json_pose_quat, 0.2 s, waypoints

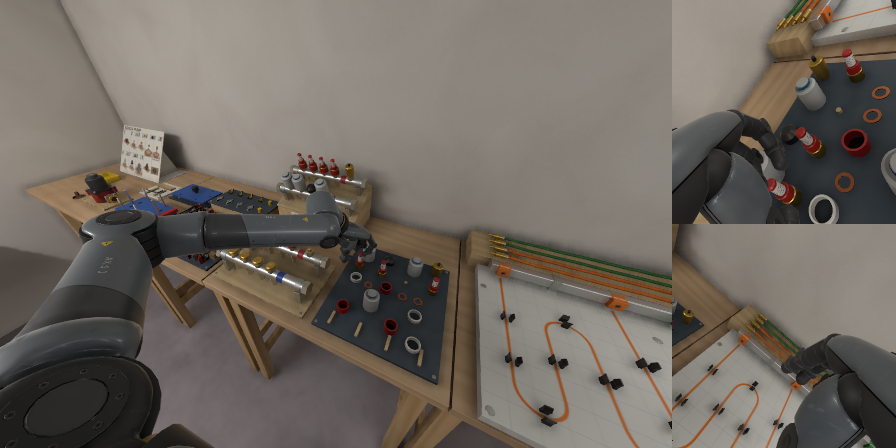R 401 -365 403, -1 0 -100, 100 0 -1, 96, tips 17 -13 122, 29 106 123, 6 107 125, -18 107 121. L 612 160 104, -1 0 -100, -82 57 1, 19, tips 17 -21 108, 26 -70 109, 6 -44 75, -13 -40 67. Base. Head 22 36. Camera 132 33 579, 75 30 -58, 37 -93 0
{"right": {"position": [0.401, -0.365, 0.403], "rotation": [0.001, -0.707, -0.707, 0.003], "gripper": 0.096, "thumb": [0.017, -0.013, 0.122], "index": [0.029, 0.106, 0.123], "middle": [0.006, 0.107, 0.125], "ring": [-0.018, 0.107, 0.121]}, "left": {"position": [0.612, 0.160, 0.104], "rotation": [0.003, 0.462, -0.887, -0.003], "gripper": 0.019, "thumb": [0.017, -0.021, 0.108], "index": [0.026, -0.070, 0.109], "middle": [0.006, -0.044, 0.075], "ring": [-0.013, -0.040, 0.067]}, "base": [0.000, 0.000, 0.000], "head": [0.384, 0.621]}

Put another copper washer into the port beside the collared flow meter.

{"left": {"position": [0.613, 0.133, 0.088], "rotation": [0.003, 0.419, -0.908, -0.004], "gripper": 0.021, "thumb": [0.017, -0.020, 0.108], "index": [0.026, -0.072, 0.109]}}
